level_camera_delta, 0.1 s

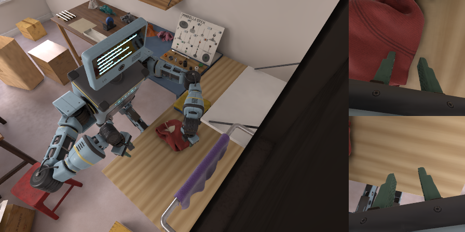R -270 931 443, 22 98 4, -30 11 -95, 40. L 45 1041 548, -5 100 4, 59 6 -81, 40. Base. Camera 1854, -3 81 58, 100 4 0

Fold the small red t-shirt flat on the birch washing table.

L500506500 B500500500
